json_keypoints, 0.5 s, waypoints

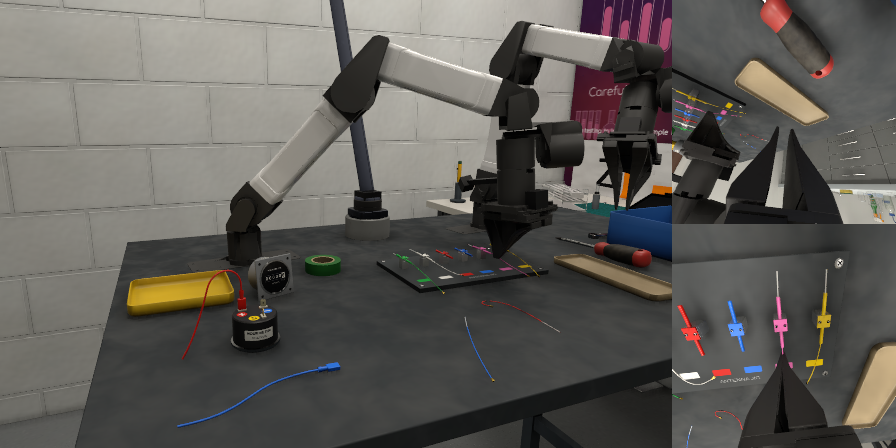R 309 75 31, 8 6 -100, -2 100 6, 0. L 398 269 115, 21 -47 -86, 92 38 1, 13. Camera 859 -524 252, -87 45 -22, 46 89 0
{"right": {"points": [299.7, 67.6, 150.4, 309.0, 65.0, 30.3, 308.6, 85.0, 31.5]}, "left": {"points": [373.1, 325.9, 218.1, 413.3, 275.5, 115.6, 382.8, 262.9, 115.1]}}

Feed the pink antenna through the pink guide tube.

{"right": {"points": [299.5, 67.8, 151.1, 308.7, 58.1, 30.6, 308.0, 93.0, 32.8]}, "left": {"points": [373.0, 325.9, 218.2, 413.2, 275.6, 115.6, 382.7, 263.0, 115.2]}}
